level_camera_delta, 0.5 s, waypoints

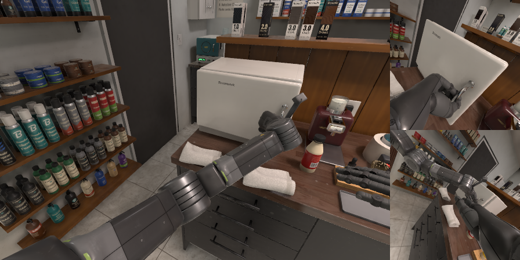R 377 364 231, -19 94 28, -53 -34 78, 30, tips 56 104 74, 27 143 97, 4 153 102, -18 144 97, -40 123 85. L 317 344 602, 72 44 53, 59 2 -81, 0, tips 15 -40 123, 22 -49 124, 4 -53 125, -12 -54 120, -27 -50 110. Base. Head 26 31. Camera 1457, 0 53 85, 100 1 0

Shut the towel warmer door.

R500500500i500500500m500500500r500500500l500500501 L506499508500498499500t500479491i498510495m500507496r500504498l500500500 B500500500
